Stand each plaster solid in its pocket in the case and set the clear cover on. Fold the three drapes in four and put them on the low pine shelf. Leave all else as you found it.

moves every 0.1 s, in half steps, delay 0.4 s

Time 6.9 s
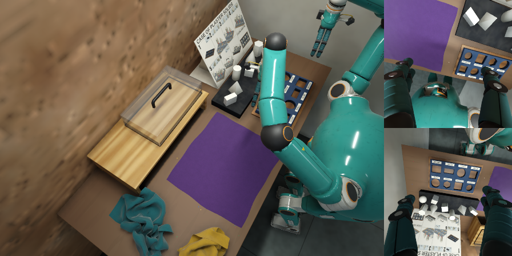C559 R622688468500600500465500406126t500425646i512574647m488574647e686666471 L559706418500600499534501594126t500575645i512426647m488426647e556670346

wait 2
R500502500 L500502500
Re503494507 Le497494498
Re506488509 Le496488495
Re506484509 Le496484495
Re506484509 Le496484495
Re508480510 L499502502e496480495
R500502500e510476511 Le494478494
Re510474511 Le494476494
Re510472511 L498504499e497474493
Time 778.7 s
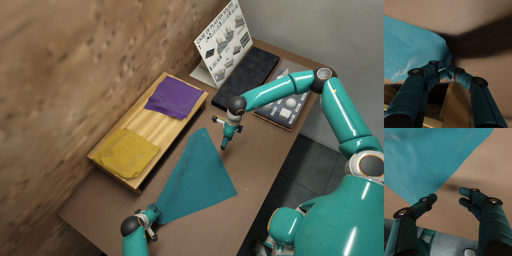C559 R527751383490599489536514592042t500470646i512529647m488529646e604674403 L451766308507593536417525450000t500508646i512492646m488493648e477676228

R506508435506468498500
R505506433506468498500
R504510436506468498500
R504518438506468498500
R502530440508468497500
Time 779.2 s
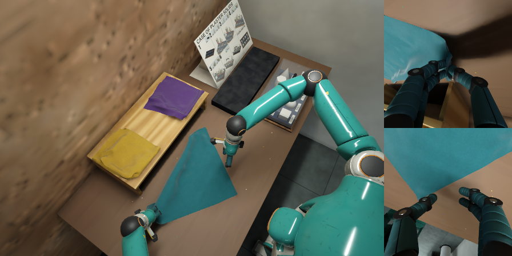C559 R528754365495600493506507600042t500470646i512529647m488529646e596674401 L451766308507593536417525450000t500508646i512492646m488493648e477676228

R502540440508468497500e447516472
R501540450506474498500
R501530464504480500500
R503520479502488499500 L501502502
hold
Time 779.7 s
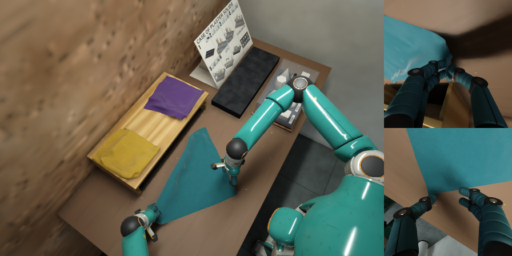C559 R529759348499600499475501597042t500470646i512529647m488529646e584677396 L451766308507593536417525450000t500508646i512492646m488493648e477676228

hold
hold
hold
hold
hold
R498500501
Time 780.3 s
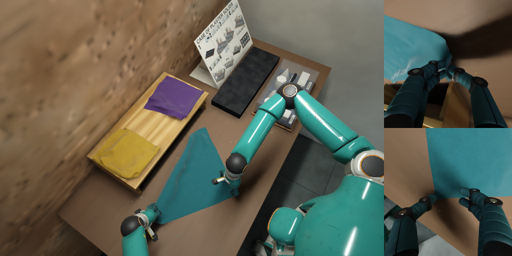C559 R529765341500600502463498593042t500470646i512529647m488529646e577680391 L451766308507593536417525450000t500508646i512492646m488493648e478676228

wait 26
R500508500
R501516502
R501526502
R499532503501500502500
R499530503
R501522502
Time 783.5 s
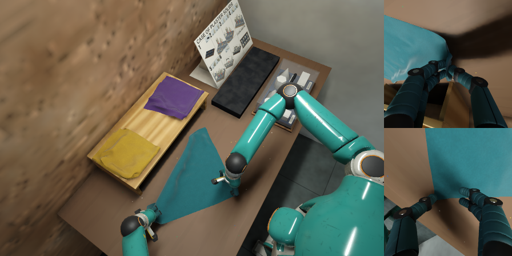C559 R529765341500600502463498593042t500470646i512529647m488529646e577681391 L451766308507593536417525450000t500508646i512492646m488493648e478676228

R500510500
hold
hold
hold
hold
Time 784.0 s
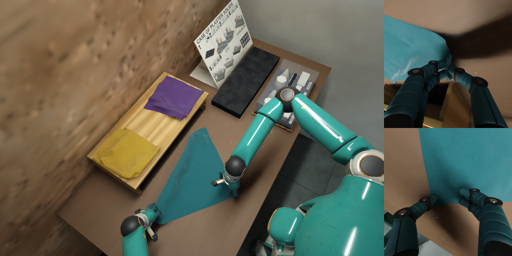C559 R529773342499600502463498593042t500470646i512529647m488529646e576685391 L451766308507593536417525450000t500508646i512492646m488493648e478676228

R500502500
R500504500
R500506500
R500506500
R500506500
R500506500
R500506500
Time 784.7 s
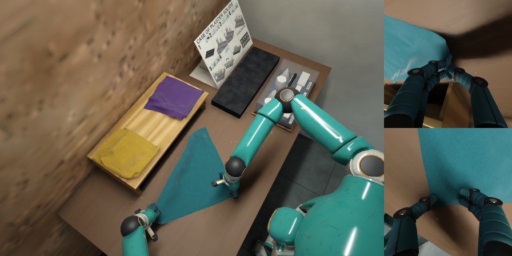C559 R529774342499600502463498593042t500470646i512529647m488529646e576686391 L451766308507593536417525450000t500508646i512492646m488493648e478676228

R500506500
R501506502
R501506502
R501506502500500500500
Rm500499500
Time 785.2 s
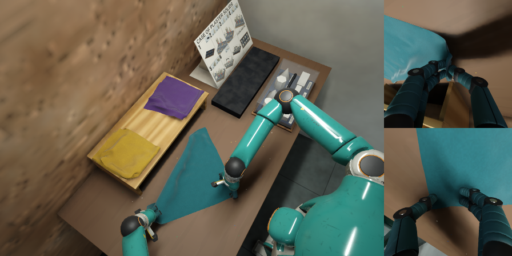C559 R529775342499600502463498593042t500470645i512529647m488529646e576687390 L451766308507593536417525450000t500508646i512492646m488493648e478676228

hold
Rm500499501
hold
Rt500505500i500495500m500495500
hold
Ri500495500m500495500
Rt500505500i500495500m500495500
Ri500495500
R500504500t500504500i500495500m500496500
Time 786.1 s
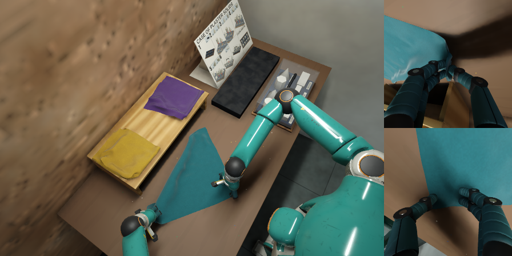C559 R529775342499600502463498593041t500471645i512528647m488528647e576687391 L451766308507593536417525450000t500508646i512492646m488493648e478676228

Rt500504500i500495500m500496500
R501506502t500504500i500495500m500496500
Rt500504500i500495500m500496500
Rt500504501i500495500m500496501
Rt500504501i500495500m500496501
